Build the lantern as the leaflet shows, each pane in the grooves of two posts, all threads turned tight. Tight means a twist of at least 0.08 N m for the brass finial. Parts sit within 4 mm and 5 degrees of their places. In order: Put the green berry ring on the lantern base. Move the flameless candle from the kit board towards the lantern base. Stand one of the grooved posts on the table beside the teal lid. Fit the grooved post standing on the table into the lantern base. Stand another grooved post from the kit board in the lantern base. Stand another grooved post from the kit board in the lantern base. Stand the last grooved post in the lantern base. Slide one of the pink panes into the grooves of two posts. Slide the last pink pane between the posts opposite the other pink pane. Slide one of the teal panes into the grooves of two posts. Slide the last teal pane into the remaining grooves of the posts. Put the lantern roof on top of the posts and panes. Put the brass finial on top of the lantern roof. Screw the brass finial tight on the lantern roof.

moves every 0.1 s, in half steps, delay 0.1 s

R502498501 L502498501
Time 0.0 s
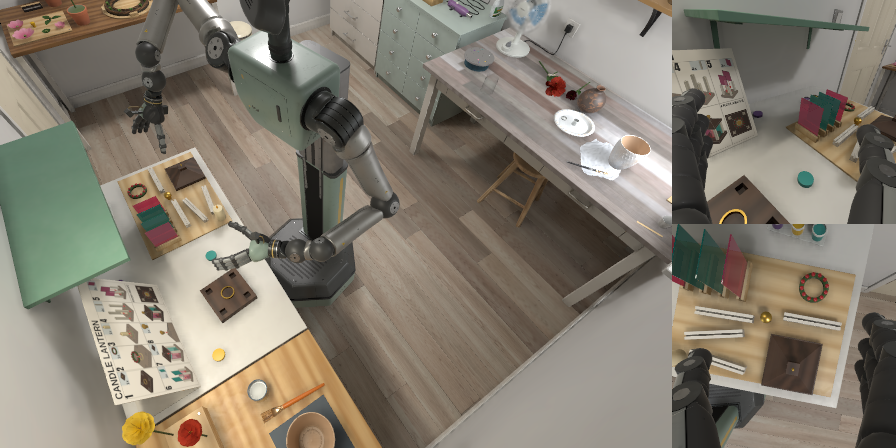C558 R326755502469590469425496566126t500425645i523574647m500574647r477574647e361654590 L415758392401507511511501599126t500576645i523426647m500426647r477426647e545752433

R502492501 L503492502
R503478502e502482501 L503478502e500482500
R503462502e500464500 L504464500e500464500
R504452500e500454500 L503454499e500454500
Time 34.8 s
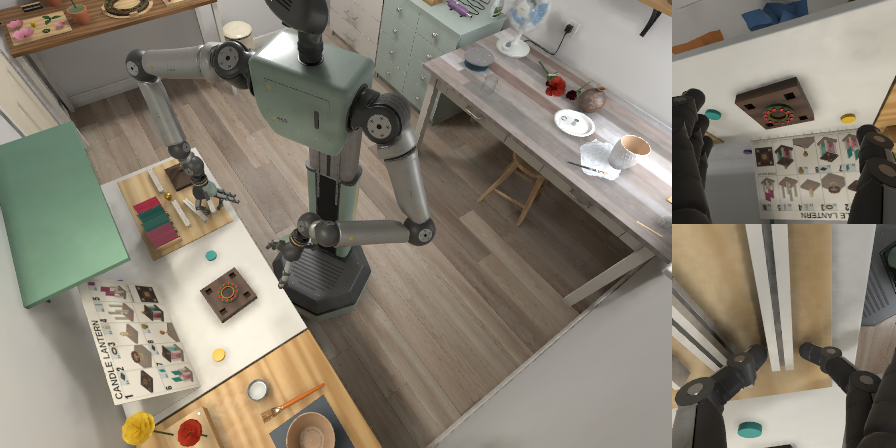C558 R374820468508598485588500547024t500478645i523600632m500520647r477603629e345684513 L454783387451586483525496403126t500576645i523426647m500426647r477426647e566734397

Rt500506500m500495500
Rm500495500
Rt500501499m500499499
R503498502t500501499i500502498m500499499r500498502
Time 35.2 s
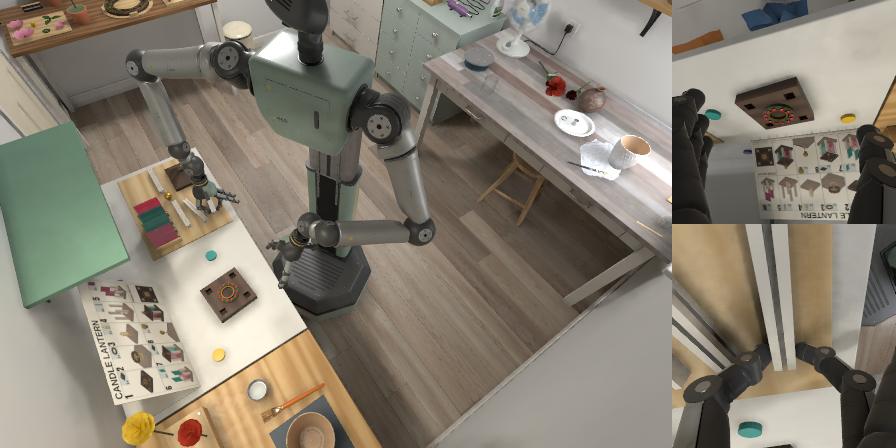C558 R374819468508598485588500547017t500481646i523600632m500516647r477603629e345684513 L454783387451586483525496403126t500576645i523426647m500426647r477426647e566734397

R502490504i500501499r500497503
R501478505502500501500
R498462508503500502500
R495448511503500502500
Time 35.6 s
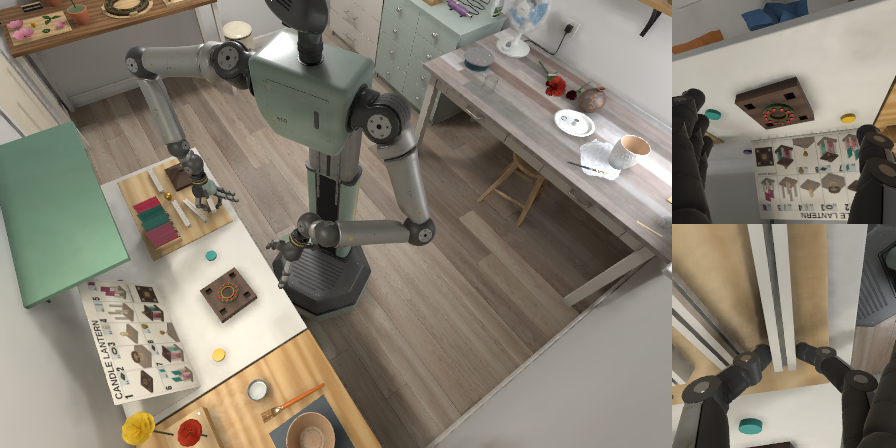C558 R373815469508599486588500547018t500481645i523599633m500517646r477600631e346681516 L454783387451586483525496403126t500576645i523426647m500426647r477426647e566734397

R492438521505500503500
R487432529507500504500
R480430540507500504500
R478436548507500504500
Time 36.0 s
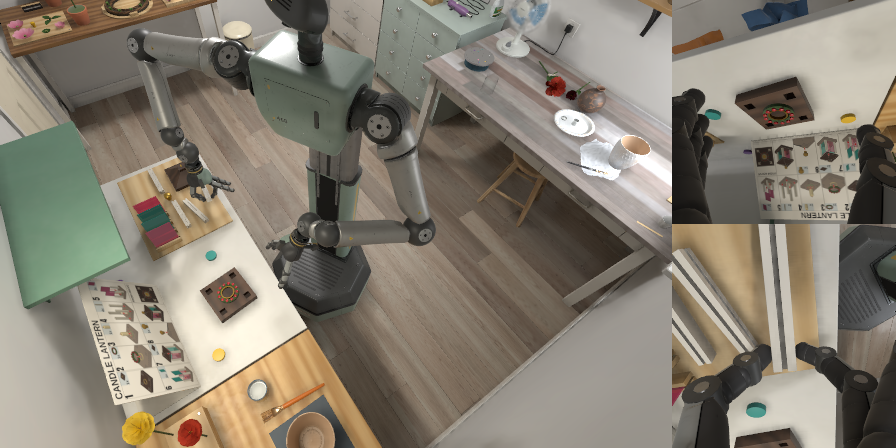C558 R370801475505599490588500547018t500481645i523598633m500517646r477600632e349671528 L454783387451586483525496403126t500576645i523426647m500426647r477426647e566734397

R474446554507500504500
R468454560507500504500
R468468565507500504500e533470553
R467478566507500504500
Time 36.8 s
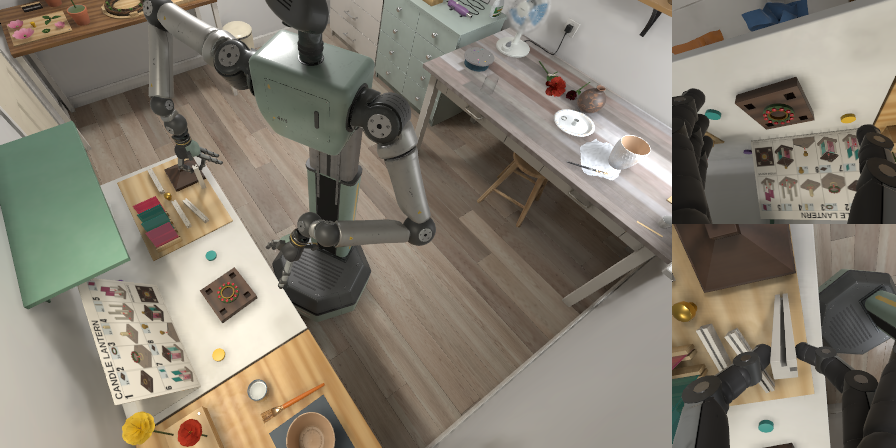C558 R357790499501600499588500547018t500481645i523598633m500517646r477600632e360658546 L454783387451586483525496403126t500576645i523426647m500426647r477426647e566734396

R496500514
hold
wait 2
Rt500506498i500502499m500489496
R503496499t500515494i500499500m500477490r500498502
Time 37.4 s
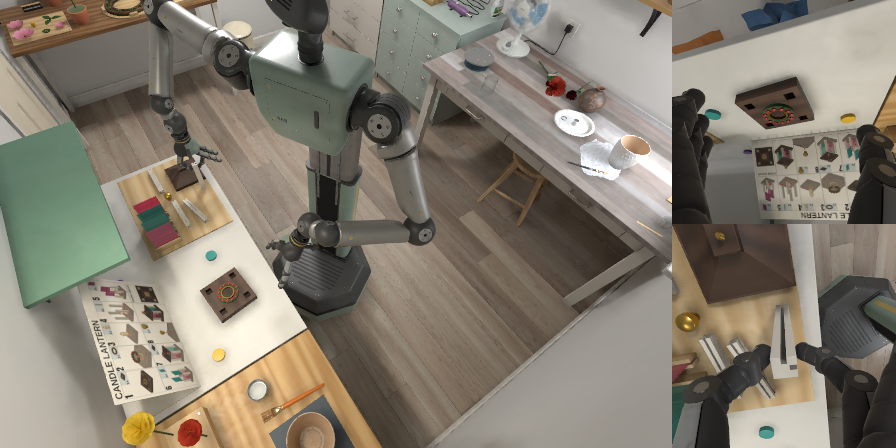C558 R357790501500600500588500547018t500481645i523598633m500517646r477600632e361658547 L454783387451586483525496403126t500576645i523426647m500426647r477426647e566734396

R503490499t500523489i500497502m500466481r500495504
R503482499t500525488i500494505m500465479r500493506
R505470489499504502500i500493505m500465479r500493505
R509462470499508502500r500494504
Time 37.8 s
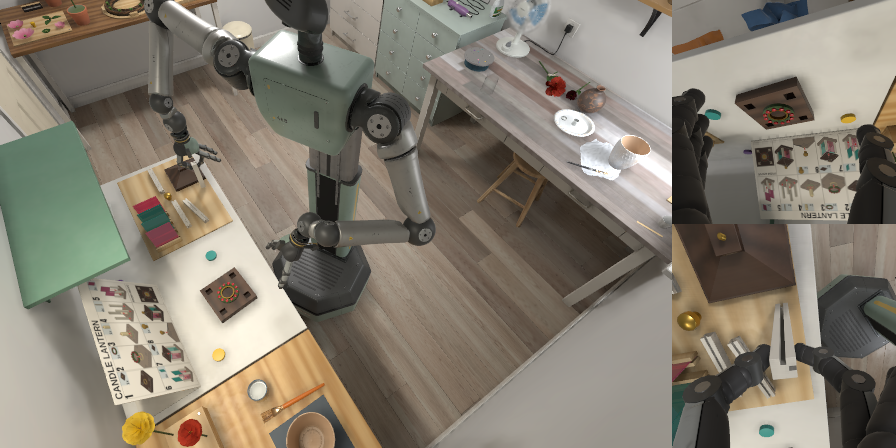C558 R357788501500600500589500546013t500483644i523595635m500514646r477595635e362656548 L454783387451586483525496403126t500576645i523426647m500426647r477426647e566734396

R517464445497514505500i500493504r500496503
R522468418493520507500i500493504
R529476396489528510500i500493504r500502499
R533482384487534511500i500493504r500501499
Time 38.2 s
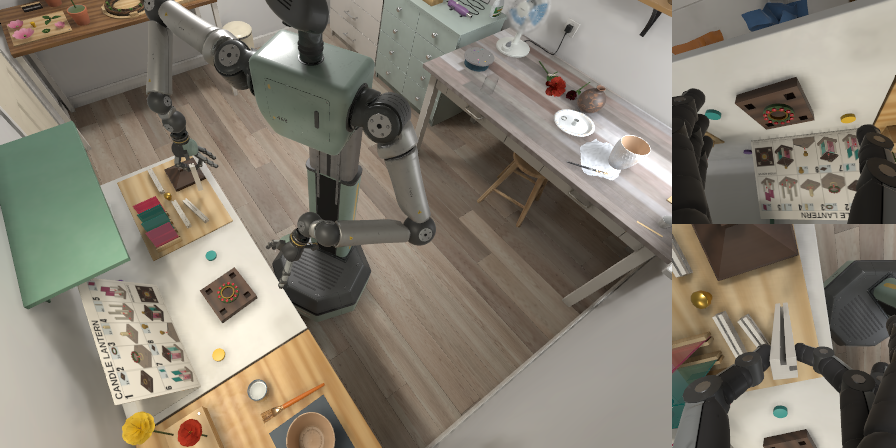C558 R360780486495600496594506534013t500483644i523587641m500514646r477589640e358660543 L454783387451586483525496403126t500576645i523426647m500426647r477426647e566734396

R535484378483540508500i500493503
R537484375481546505500
R536488379481548500500i500496502r500497502
R537488377481548493500
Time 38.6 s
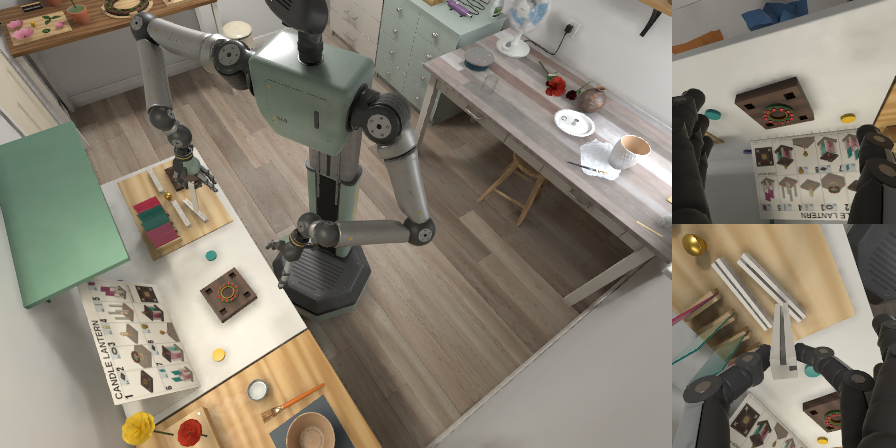C558 R367777456487598485599513499013t500483644i523579644m500514646r477588640e347670525 L454783387451586483525496403126t500576645i523426647m500426647r477426647e566734396

R538490376480550487500
R539490374481550486500e475532387
R540494377484548483500r500501499
R541494375485546482500
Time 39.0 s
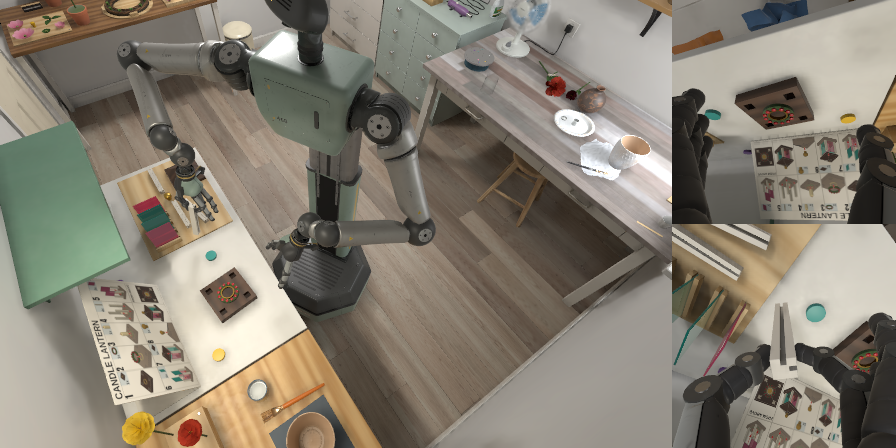C558 R374776431489597477594502466013t500483644i523578645m500514646r477586642e342677501 L454783387451586483525496403126t500576645i523426647m500426647r477426647e566734397

R545500380489544479500
R544504377489542479500r500498501
R540510388492536483500
R539514395492530486500r500496502
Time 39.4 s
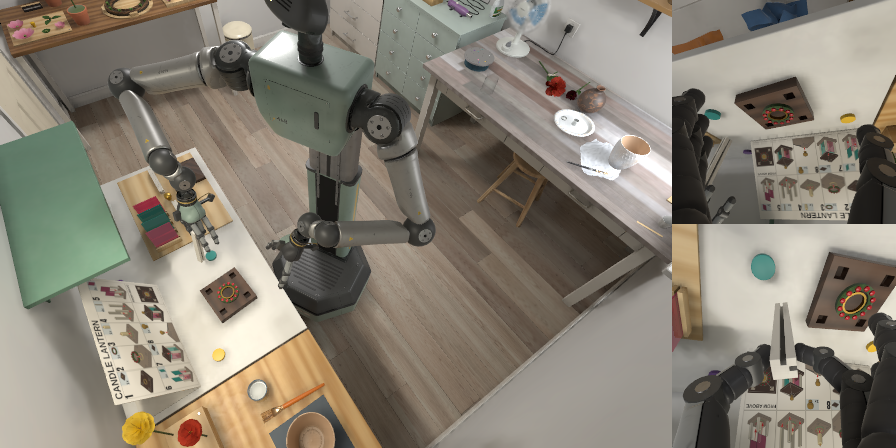C558 R383776404495596471578486439013t500483644i523578645m500514646r477586642e344684478 L454783387451586483525496403126t500576645i523426647m500426647r477426647e566734397

R530518416493522489500
R521520438495516492500e521520447
R513516463497510498500r500497501e513508463
R508510484e507504481
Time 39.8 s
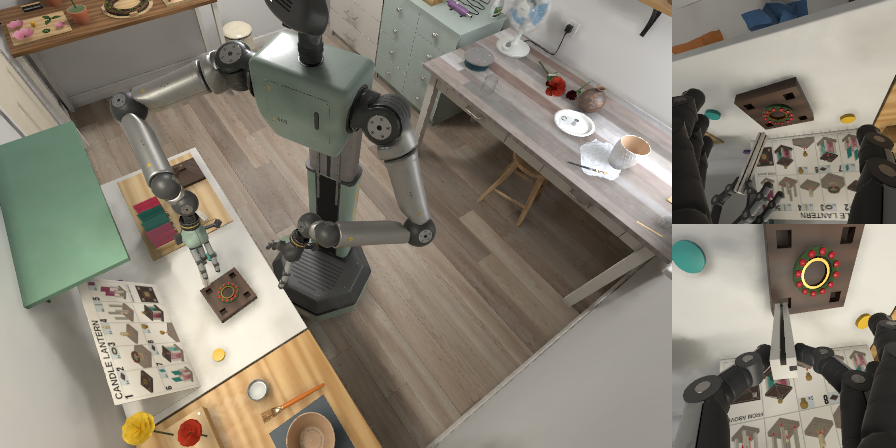C558 R388781387497595468566478428013t500483644i523578645m500514646r477582643e348688465 L454783387451586483525496403126t500576645i523426647m500426647r477426647e566734397

R503504495498500499500
R501500498498500499500r500497501
hold
hold
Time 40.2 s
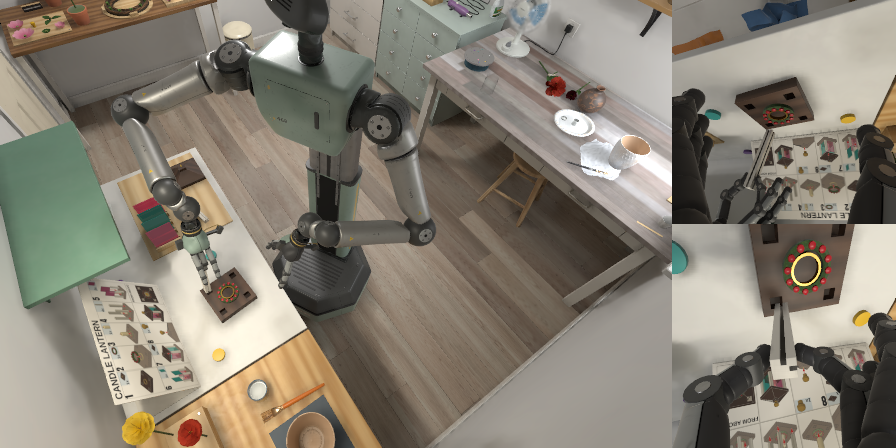C558 R388782385497594467566477428013t500483644i523578645m500514646r477579644e348689465 L454783387451586483525496403126t500576645i523426647m500426647r477426647e566734397

R502500504500502500500
R501502505
R500508504500502500500
R500514504
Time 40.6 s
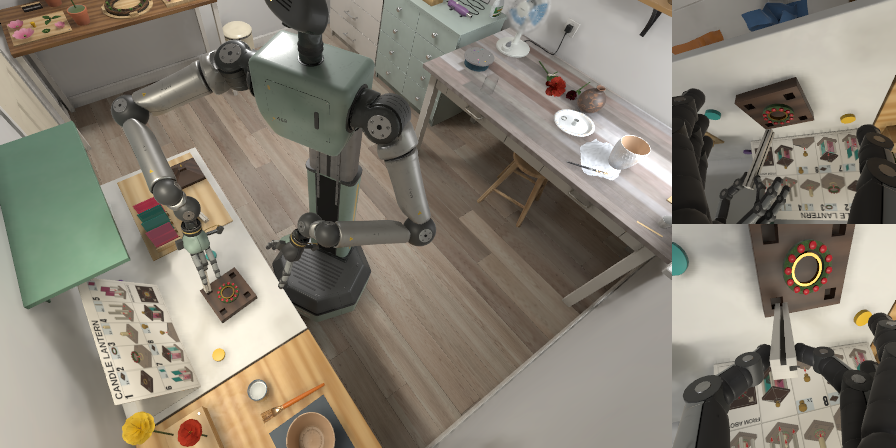C558 R388783386497594467565477427013t500483644i523578645m500514646r477578645e348689465 L454783387451586483525496403126t500576645i523426647m500426647r477426647e566734397

R501516503
R502514501
R502510504
R502506508502500501500
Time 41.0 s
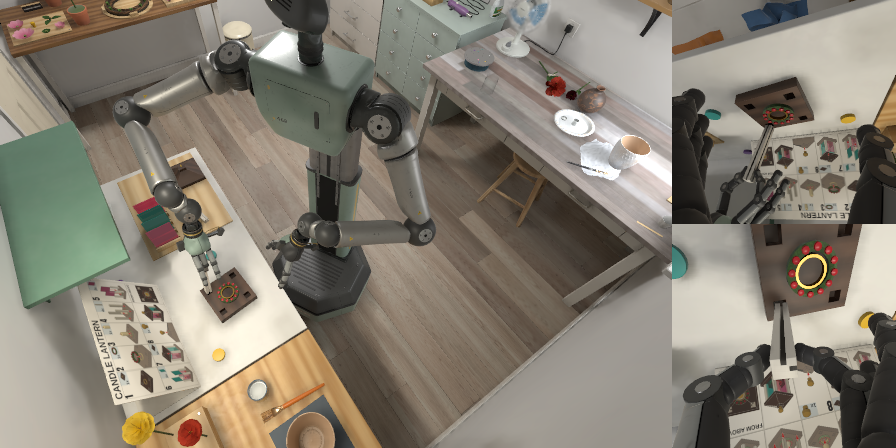C558 R388786386497595468564477427013t500483644i523578645m500514646r477578645e349691465 L454783387451586483525496403126t500576645i523426647m500426647r477426647e566734397

R501502503507500500500
R501500494512500500500
R502498482517500499500
R500500477520500498500
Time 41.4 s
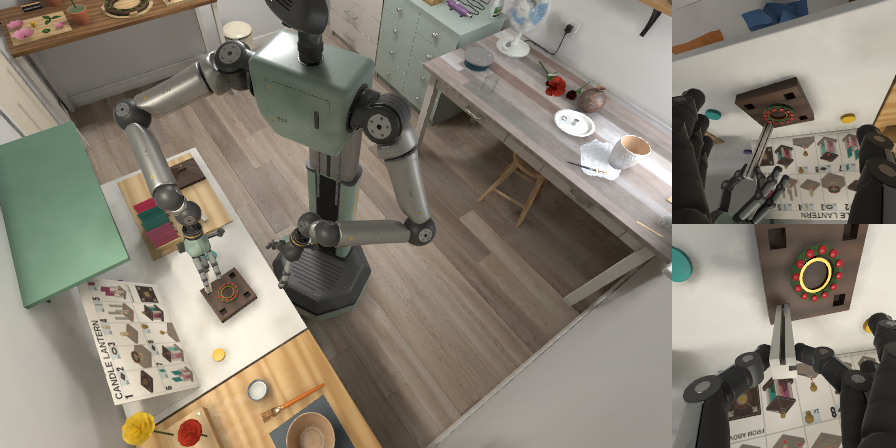C558 R388787385497597475564483425013t500483644i523578645m500514645r477578645e351691459 L454783387451586483525496403126t500576645i523426647m500426647r477426647e566734397

R500502477520500498500
R500502481519500500500
R501500491
R501498498
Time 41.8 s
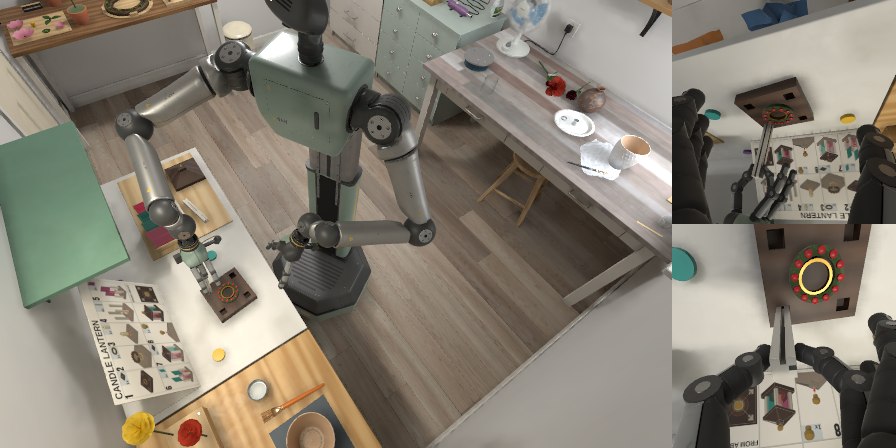C558 R388788380498599487564491424013t500483644i523578645m500514646r477578645e355691450 L454783387451586483525496403126t500576645i523426647m500426647r477426647e566734397

hold
hold
hold
hold
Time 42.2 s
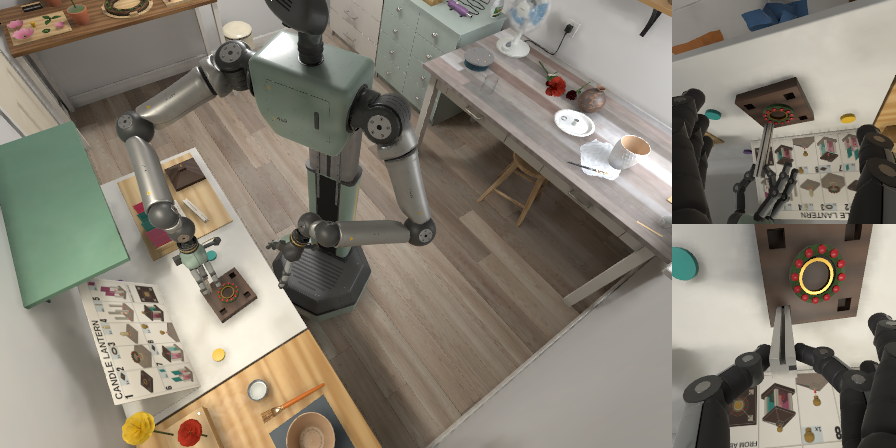C558 R388788380498599487564491424013t500483644i523578645m500514646r477578645e355691450 L454783387451586483525496403126t500576645i523426647m500426647r477426647e566734397

R500504493507500500500
R500510484513500498500
R502512482514500499500
R501510487512500500500
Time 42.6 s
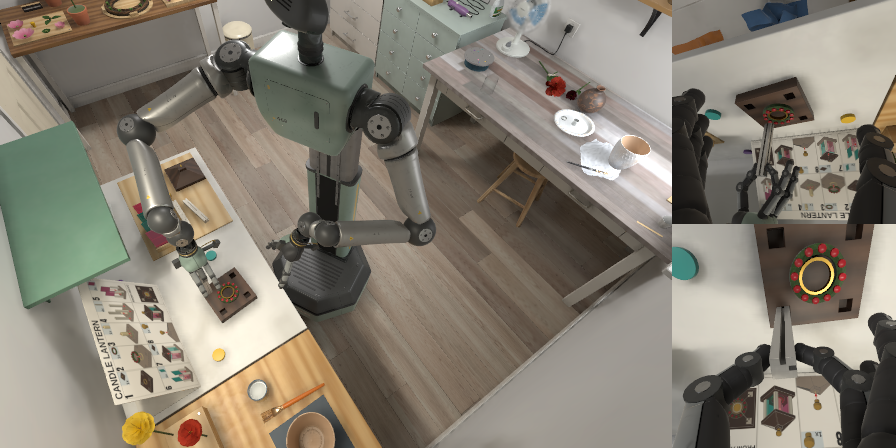C558 R388789378499600493564495423013t500483644i523578645m500514646r477578645e360691444 L454783387451586483525496403126t500576645i523426647m500426647r477426647e566734397

R501504491
hold
hold
hold
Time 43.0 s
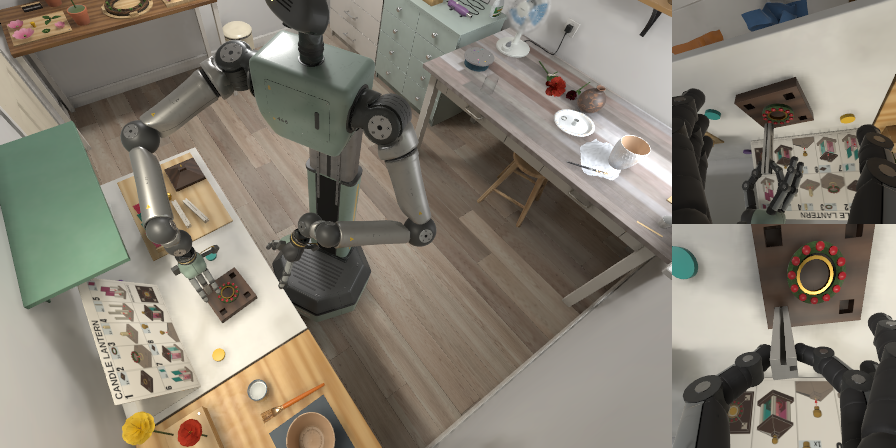C558 R388790376499600497564498423013t500484644i523578645m500514645r477578645e361691441 L454783387451585483525496403126t500576645i523426647m500426647r477426647e566734397

L508508502501500498500
L520520505504502498500
L540540511506502494500
L560560513508502491500
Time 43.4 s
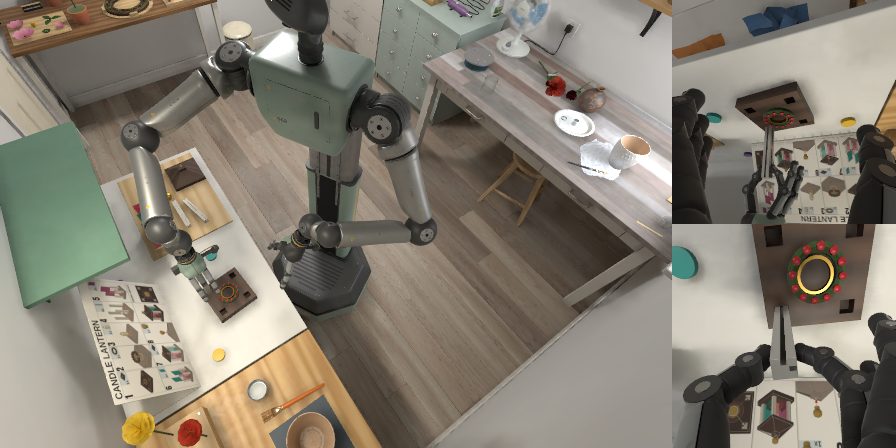C558 R387790376499600497564498423013t500484644i523578645m500514645r477578645e361691441 L457786388452586485524497403126t500576645i523426647m500426647r477426647e570733398

L576578518511504486500
L585588519514506481500
L587592523518506478500
L588592525519506476500
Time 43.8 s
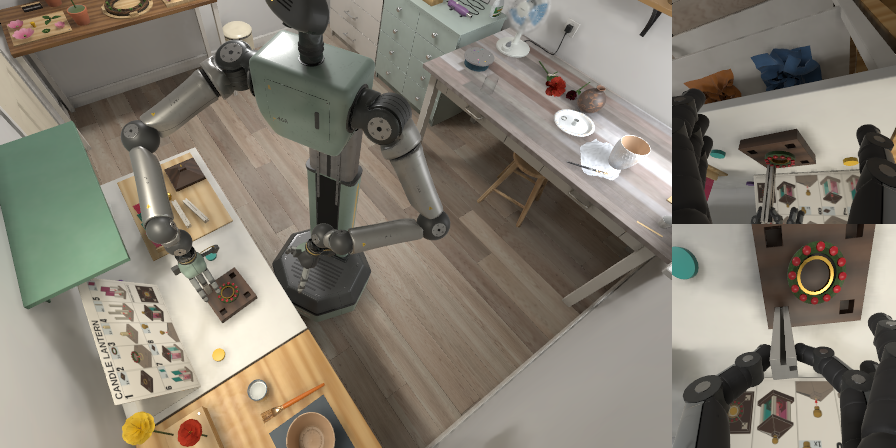C558 R388790376499600497564498423013t500484644i523578645m500514645r477578645e361691441 L473803391463593495521503402126t500576645i523426647m500426647r477426647e578730401

L587592527517506475500
L587592530517508475500
L584590530516508477500
L584590528515506479500
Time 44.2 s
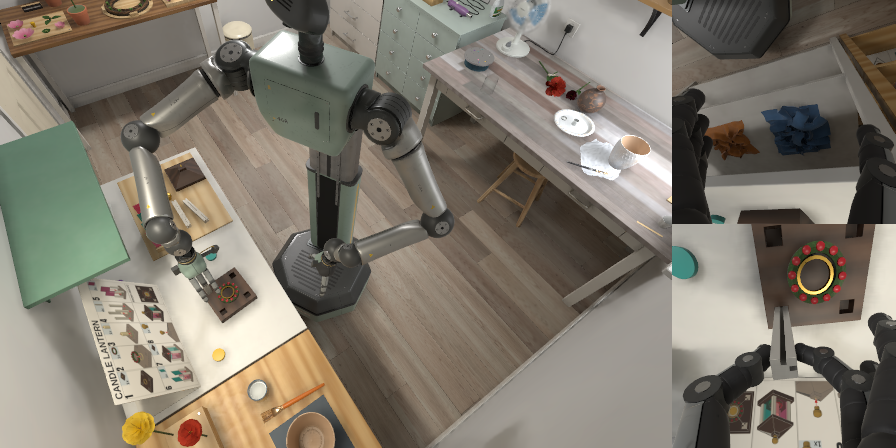C558 R388790376499600497564498423013t500484644i523578645m500514645r477578645e361691441 L493824397480597509517513402126t500576645i523426647m500426647r477426647e579730402

L584588528514504481500
L580584526510504483500
L568572523508504486500
L555556517505502491500
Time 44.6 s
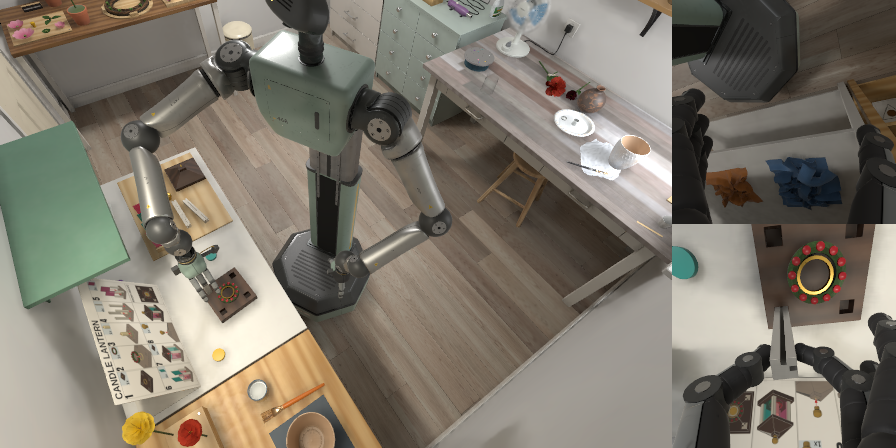C558 R388790376499600497564498423013t500484644i523578645m500514645r477578645e362691441 L511843403494598519516520403126t500576645i523426647m500426647r477426647e578732405

L536536510502502497500
L520520505
L508508502
hold
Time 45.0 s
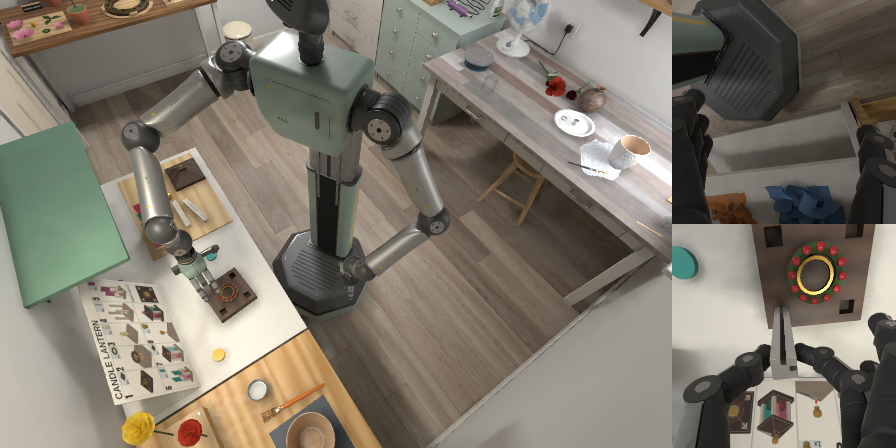C558 R388790376499600497564498423013t500484644i523578645m500514645r477578645e362691441 L518851405496598521515521404126t500576645i523426647m500426647r477426647e578733406

hold
hold
L499498502501500498500
L501498503
L509498505499502497500
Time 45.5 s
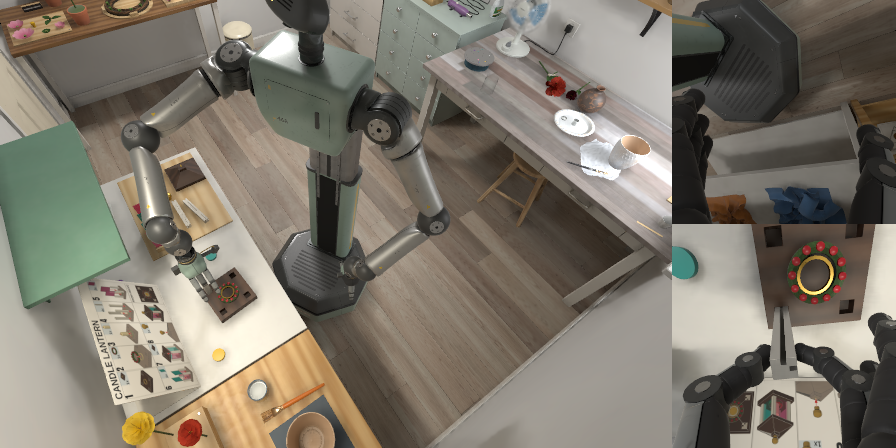C558 R388790376499600497564498423013t500484644i523578645m500514645r477578645e362691441 L518851405497598522516522404126t500576645i523426647m500426647r477426647e577733406

L524498510499504497500
L548498518501512494500
L573498526503520488500
L594498534503528483500
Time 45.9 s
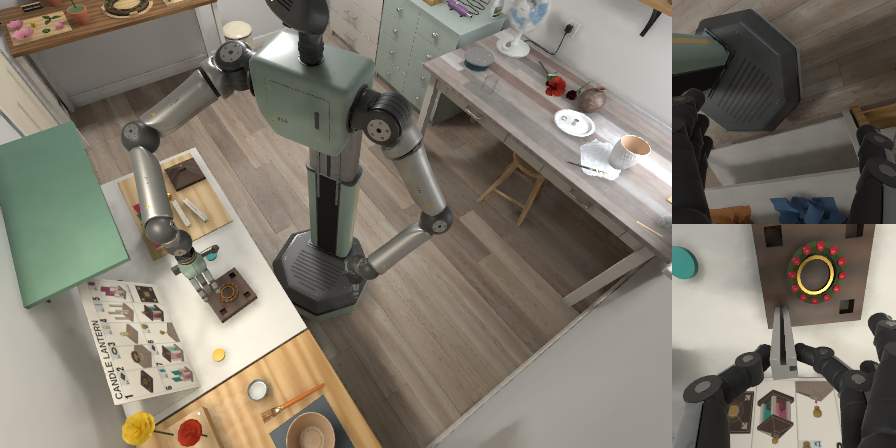C558 R388790376499600497564498423013t500484644i523578645m500514645r477578645e362691441 L528851408504597522508522403126t500576645i523426647m500426647r477426647e581730406

L608498538506534478500
L612498540510538476500
L613500538512542472500
L616500540515544472500
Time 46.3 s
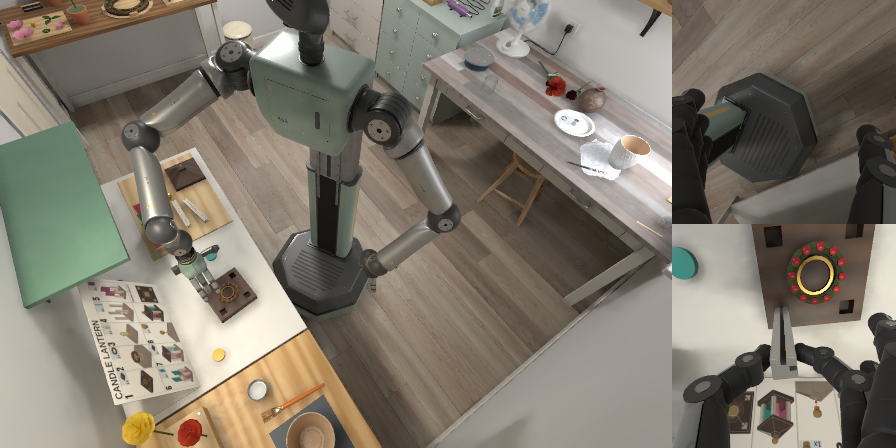C558 R388790376499600497564498423013t500484644i523578645m500514645r477578645e362691441 L552851416528593524485528405126t500576645i523426647m500426647r477426647e584728405

L615498542519544472500
L615498542522540471500
L610500539524538472500
L608500538522532476500
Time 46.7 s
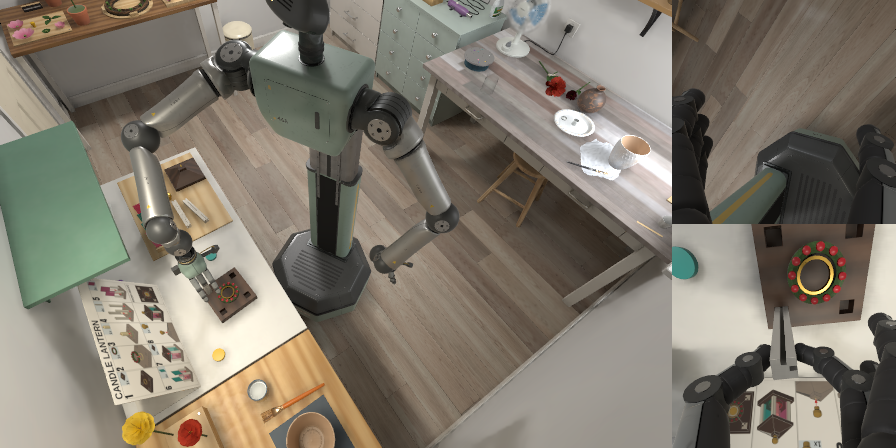C558 R388790376499600497564498423013t500484644i523578645m500514645r477578645e362691441 L578851425554581525465548420126t500576645i523426647m500426647r477426647e582730406

L600500535520526479500
L583500532517520484500
L567498525512514488500
L546498516507508493500
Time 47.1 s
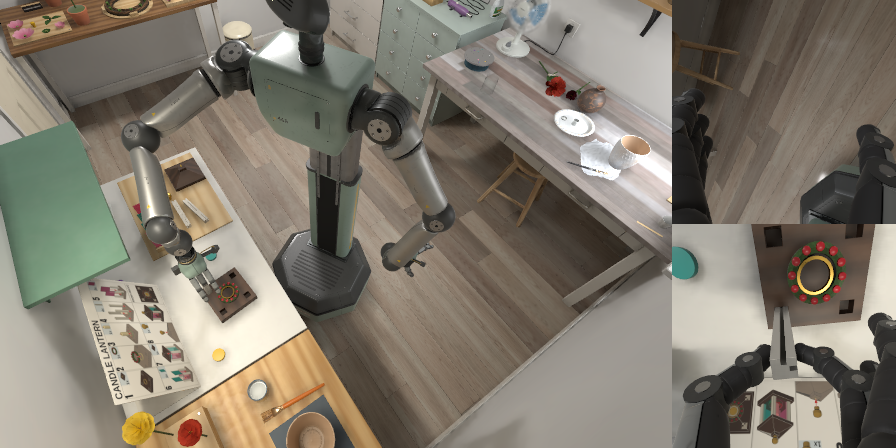C558 R388790376499600497564498423013t500484644i523578645m500514645r477578645e362691441 L598851431567570525460562432126t500576645i523426647m500426647r477426647e581731408

L526498511
hold
L502498504500500500500
hold
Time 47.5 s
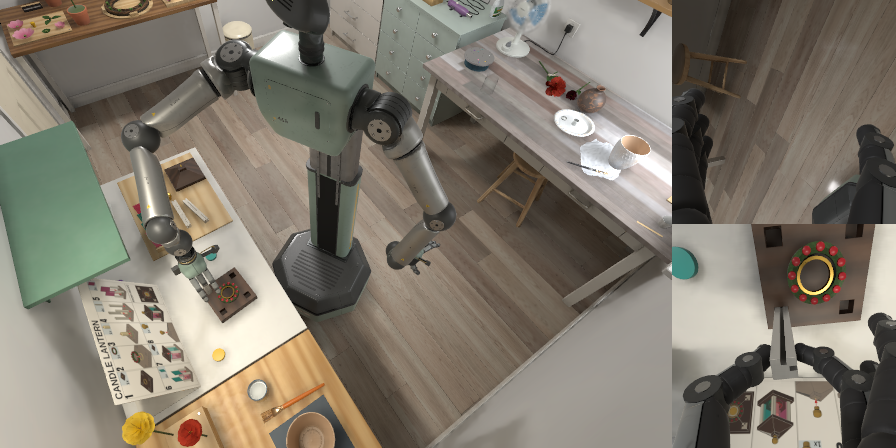C558 R388790376499600497564498423013t500484644i523578645m500514645r477578645e362691441 L601851432568569525460563434126t500576645i523426647m500426647r477426647e582731409

hold
hold
hold
L496500502
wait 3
R501500503
R501496503
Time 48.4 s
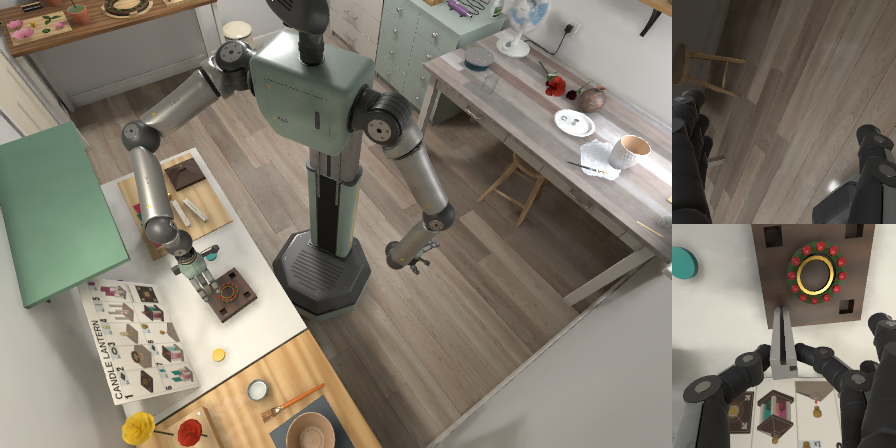C558 R388790376499600497564498423013t500483644i523578645m500514646r477578645e362691441 L601851433568569525460563434126t500576645i523426647m500426647r477426647e582731409

R501488503
R502478501
R503468502e495472492 L499498502
R500464504e494462491
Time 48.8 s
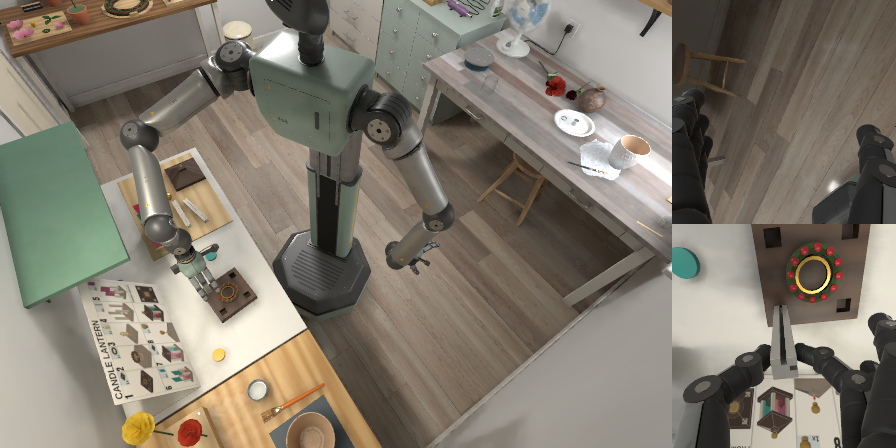C558 R388786376499600497564498423013t500484644i523578645m500514646r477578645e361688441 L601851433568569525460563434126t500576645i523426647m500426647r477426647e582732409

R490460513e486470508
R477462526e477476523
R456474548501500498500
R439492566
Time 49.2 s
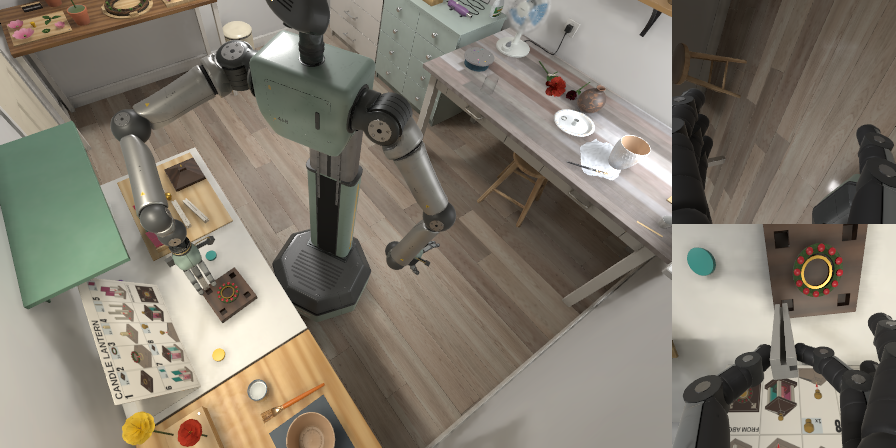C558 R384779381499600497564498423013t500483644i523578645m500514646r477578645e355682446 L601851432568569525460563434126t500576645i523426647m500426647r477426647e582732409

R429514574499500497500
R432532573499500497500
R444542562
R457544544501500498500
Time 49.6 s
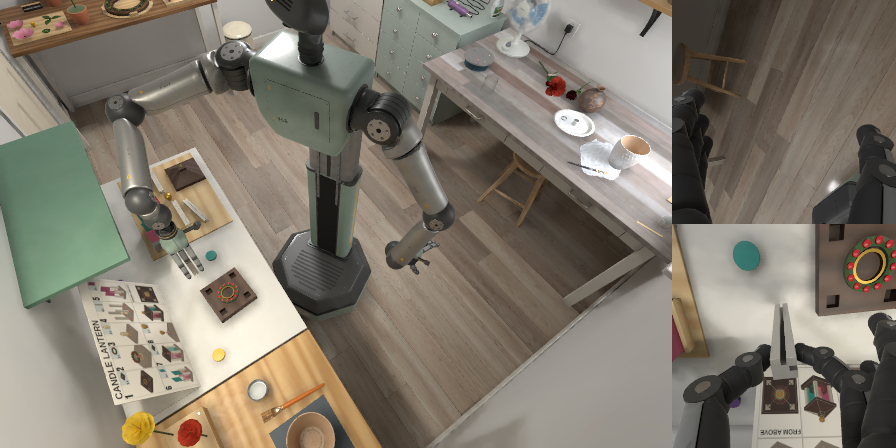C558 R369785396501600497564497423013t500483644i523578645m500514646r477578645e348684462 L600851433568569525460563434126t500576645i523426647m500426647r477426647e582732409

R477532523
R491518511
R497508505
hold
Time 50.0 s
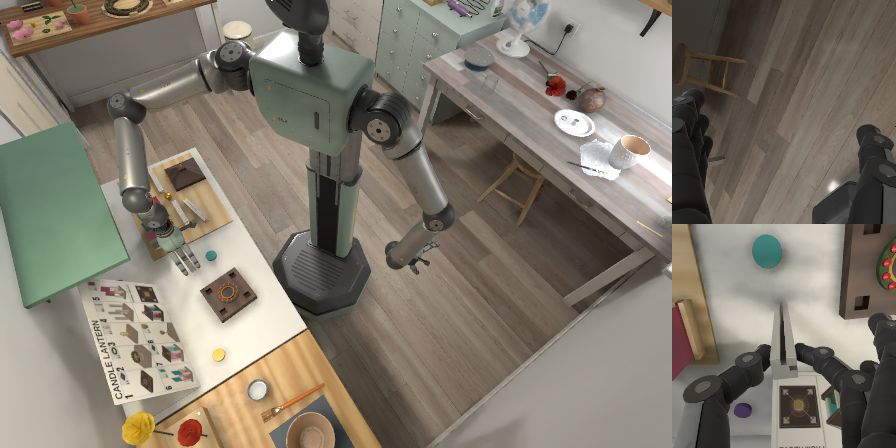C558 R366790400501600497564497423013t500483644i523578645m500514646r477578645e347686465 L600851432568569525460563434126t500576645i523426647m500426647r477426647e582732409

R501498503
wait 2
R500504500
R500510500497500501500
R501512503
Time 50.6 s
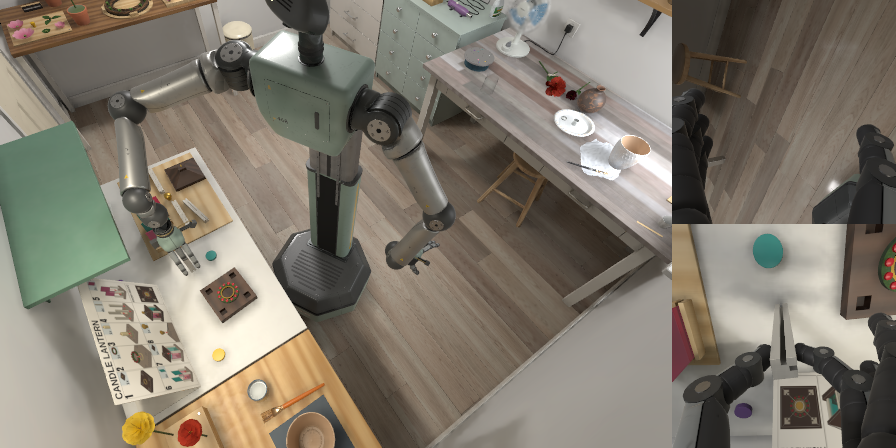C558 R366791399501600497564497423013t500483644i523578645m500514646r477578645e347686465 L600851433568569525460563434126t500576645i523426647m500426647r477426647e582732409

R500512504499500502500
hold
hold
hold
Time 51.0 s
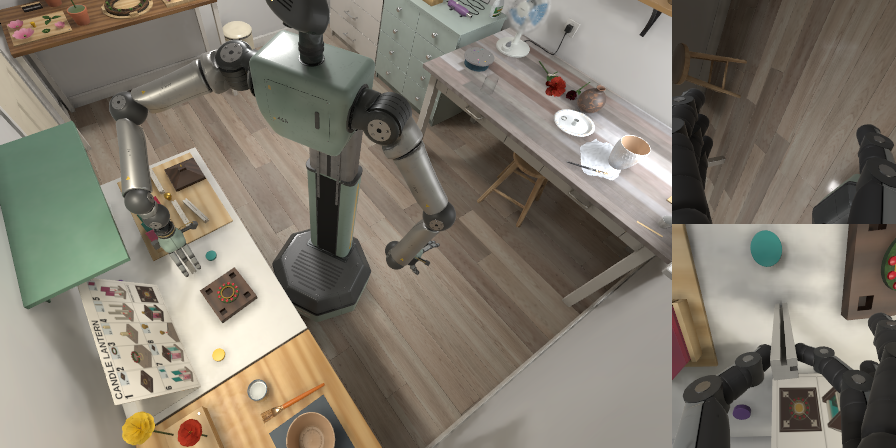C558 R366792400500600496564497423013t500484644i523578645m500514645r477578645e347687465 L601851433568569525460563434126t500576645i523426647m500426647r477426647e582732409

hold
R498502503
R500498504
hold
hold
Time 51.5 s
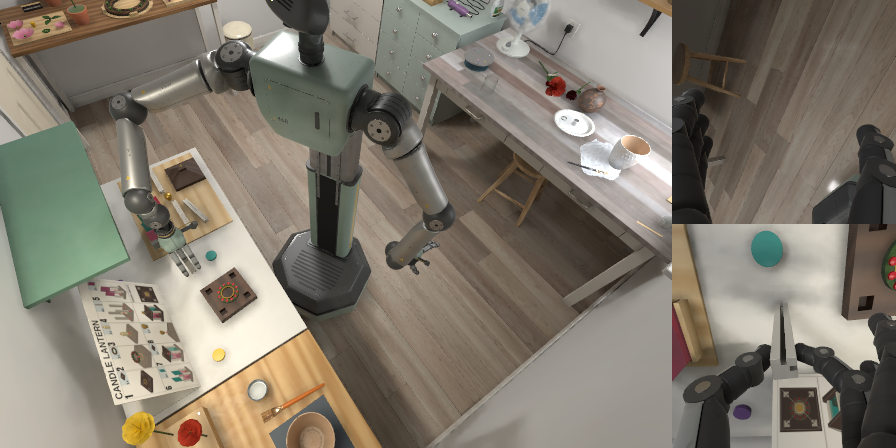C558 R366792400500600496564497423013t500484644i523578645m500514646r477578645e347687465 L600851432568569525460563434126t500576645i523426647m500426647r477426647e582732409

hold
Rt500518492m500472486
Rt500506498m500490497
Rt500499500m500500501
Rm500501500
Rt500499500
Rm500500499
Rt500497500m500502499
Rt500492500i500508496m500507500r500508496
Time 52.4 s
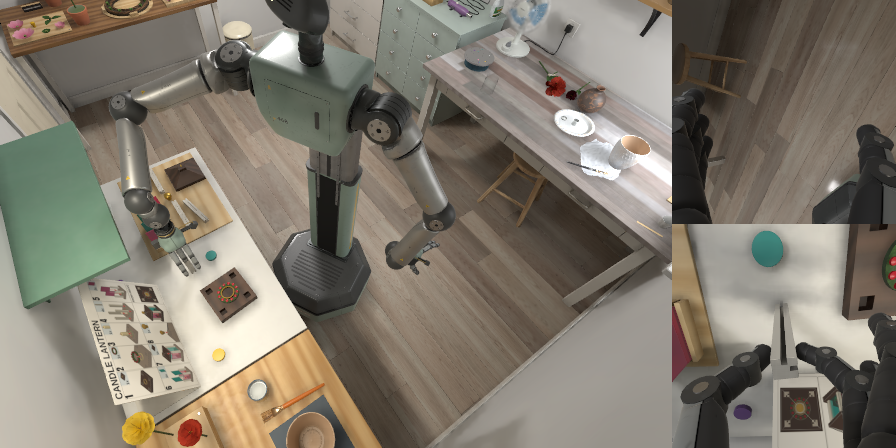C558 R366792400500600496564497423019t500481644i523578645m500517646r477578645e347687465 L600851433568569525460563434126t500576645i523426647m500426647r477426647e582732409

Rt500487500i500514492m500513500r500514492
Rt500487500i500516491m500513500r500514492
Rt500490500i500515490m500510500r500513492
Ri500512491r500510493
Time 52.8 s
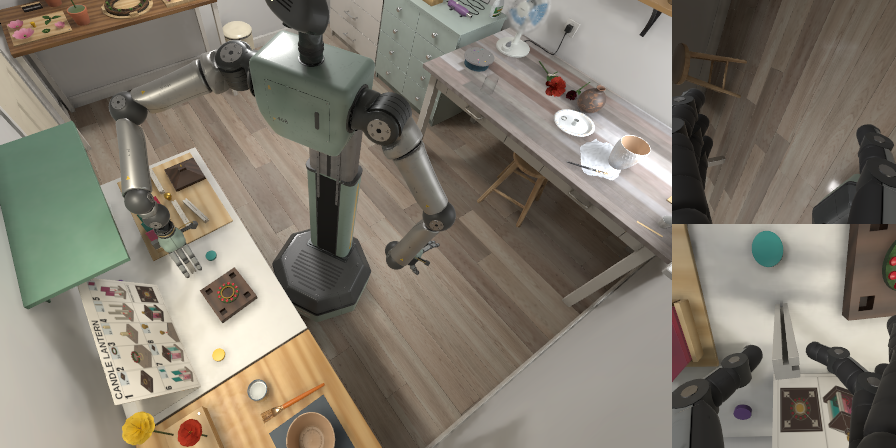C558 R366792400500600496564497423044t500469645i523594636m500530646r477592637e347687465 L600851433568569525460563434126t500576645i523426647m500426647r477426647e582732409

Ri500508493r500508494
Rr500507494
R499496502i500503498r500505496
R499490502
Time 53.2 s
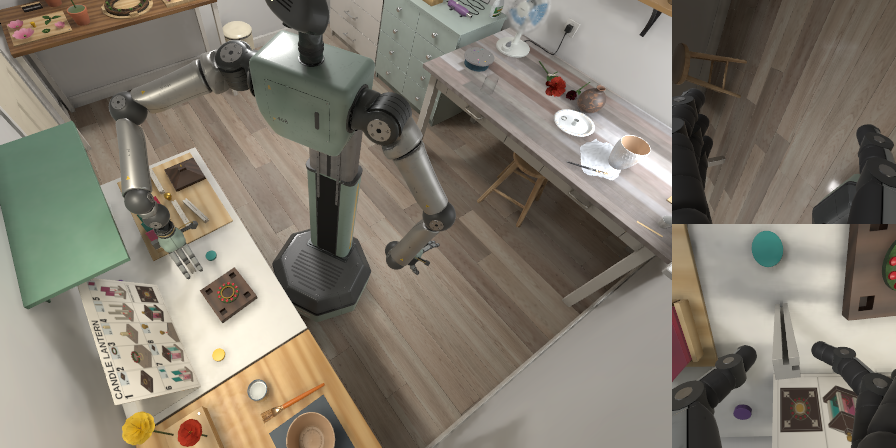C558 R365792400500600496564497423049t500466645i523602629m500532646r477602630e347687466 L600851433568569525460563434126t500576645i523426647m500426647r477426647e582732409

R501482503
R501470503
R503460507
R509456520
